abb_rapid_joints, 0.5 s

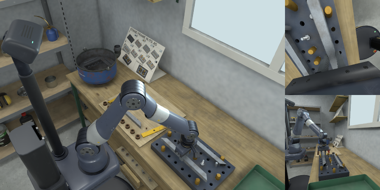R joints 38 41 86 0 54 -128, 432 -285 107, 0 0 -100, -100 -1 0, 25. Torso joints 463. Base. Camera -157 -660 1169, 46 56 -68, 78 -63 1
MoveAbsJ [37.5,40.7,85.5,0.1,53.7,-128.0], vmax, fine, tool0;
g_MoveTo 24.6;
Set_torso [463.5];
Set_base [0.0,0.0,0.0];

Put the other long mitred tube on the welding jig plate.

MoveAbsJ [37.3,42.8,86.3,0.1,50.8,-127.8], vmax, fine, tool0;
g_MoveTo 0.0;
Set_base [0.0,-0.1,0.0];
